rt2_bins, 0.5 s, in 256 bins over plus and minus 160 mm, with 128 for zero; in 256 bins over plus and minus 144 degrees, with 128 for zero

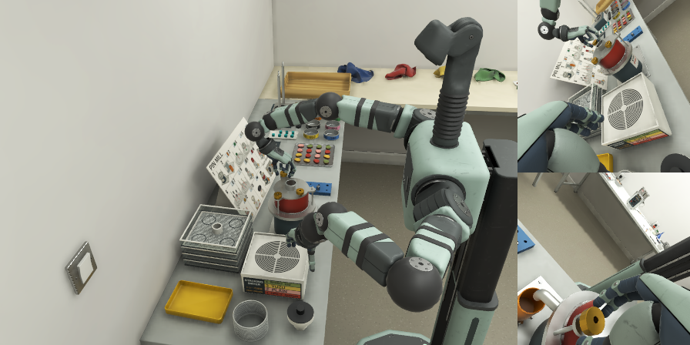R 522 -292 215, -1 0 -100, -100 2 1, 34, tips 12 16 105, 20 63 106, 5 61 105, -9 35 49. L 387 202 293, 0 0 -100, -50 87 0, 81, tips 13 11 103, 18 -89 104, 3 -90 105, -11 -90 102. Base. Camera 290 1048 1118, 20 -81 -55, -98 -20 -5

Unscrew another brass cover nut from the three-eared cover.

0 129 128 128 128 128 74 141 128 129 128 128 126 128 128 127 128 128 128 131 128 127 128 128 128 128 0 128 128 128 128 128 128 128 128 128 128 128 128 128 128 128
